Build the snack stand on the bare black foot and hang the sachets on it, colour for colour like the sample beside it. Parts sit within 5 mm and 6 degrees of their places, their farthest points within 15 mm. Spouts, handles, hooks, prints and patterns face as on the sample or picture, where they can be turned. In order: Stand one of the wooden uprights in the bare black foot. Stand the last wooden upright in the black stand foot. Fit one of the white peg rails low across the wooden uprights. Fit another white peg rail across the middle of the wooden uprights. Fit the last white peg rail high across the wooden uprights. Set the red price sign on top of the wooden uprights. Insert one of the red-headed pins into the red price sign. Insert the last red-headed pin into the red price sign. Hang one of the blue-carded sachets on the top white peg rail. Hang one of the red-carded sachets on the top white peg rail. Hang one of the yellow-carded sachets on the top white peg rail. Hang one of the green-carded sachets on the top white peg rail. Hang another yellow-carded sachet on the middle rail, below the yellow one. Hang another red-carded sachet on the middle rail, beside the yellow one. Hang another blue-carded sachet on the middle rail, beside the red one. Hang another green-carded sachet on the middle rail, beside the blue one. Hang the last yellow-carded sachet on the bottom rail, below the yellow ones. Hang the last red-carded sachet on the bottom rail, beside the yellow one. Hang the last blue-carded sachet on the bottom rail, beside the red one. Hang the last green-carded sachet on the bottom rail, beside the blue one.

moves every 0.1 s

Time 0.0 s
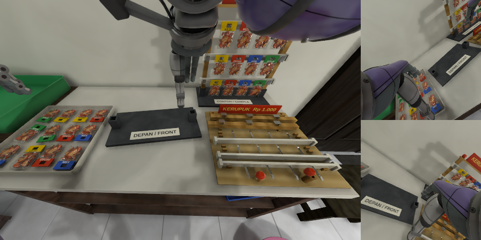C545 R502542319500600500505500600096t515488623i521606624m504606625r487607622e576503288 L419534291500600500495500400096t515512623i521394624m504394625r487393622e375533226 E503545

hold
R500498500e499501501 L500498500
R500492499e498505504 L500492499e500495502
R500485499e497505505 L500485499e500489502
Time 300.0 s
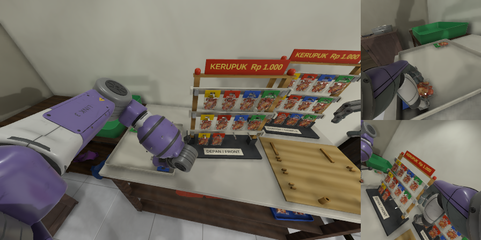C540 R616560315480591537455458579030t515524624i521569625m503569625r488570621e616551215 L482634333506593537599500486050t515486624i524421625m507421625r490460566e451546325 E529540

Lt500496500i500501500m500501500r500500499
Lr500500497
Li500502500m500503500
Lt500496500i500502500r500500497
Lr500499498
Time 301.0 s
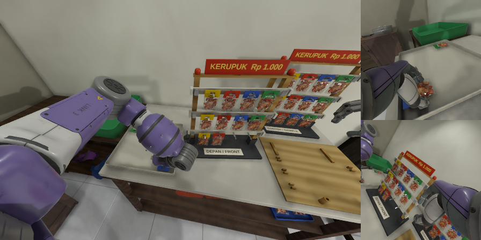C540 R616560315479591537455458579030t515524624i521569625m503569625r488570621e616551215 L483631333506593537599499487047t515485625i524422626m507422626r490459561e450545325 E529540

L509472501499492493500
L517472500499486486500
L524478499498480480500
L529486499498477477500
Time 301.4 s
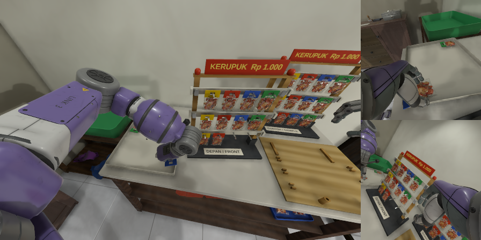C540 R616559315479591537455458579030t515524624i521569625m503569625r488570621e616551215 L491621333518591538597477510047t515484625i524422626m507422626r490459561e445539325 E529540

L530492499498476476500
L529496499498476476500
L528498499497476476500
L529499499498476476500e492505498
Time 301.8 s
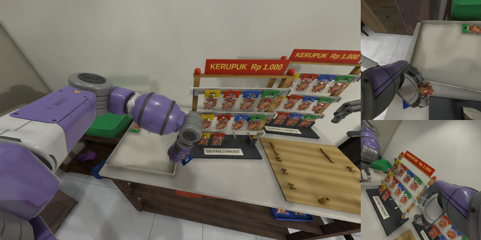C540 R616560315480591537455458579030t515524624i521569625m503569625r488570621e616551215 L504619333534583545573447543047t515484625i524422626m507422626r490459561e441541324 E529540

L528500498498477477500e493506498
L530501498498477476500e492508498
L529502498498477475500
L529501498498476476500
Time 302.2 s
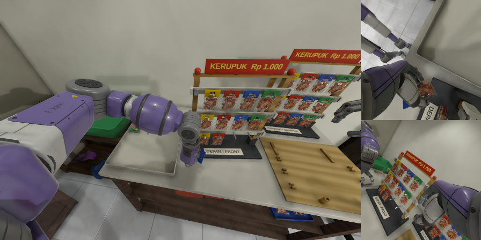C540 R616559315480591537455458579030t515524624i521569625m503569625r488570621e616551215 L517618333543570557532429563046t515484625i524422626m507422626r490459561e439545323 E529540

L529502497498476476500
L530502497498477476500
L530502498498477476500t500495499i500503500m500504499
L530502498499477476500
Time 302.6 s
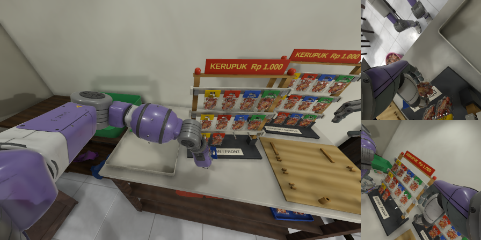C540 R616559315480591537455458579030t515524624i521569625m503569625r488570621e616551215 L530619333542557571482428568046t515484625i524423626m507422625r490459561e438552322 E529540

L530503498499476476500
L531503497498476475500
L531502497499476475500
L531502498499476476500
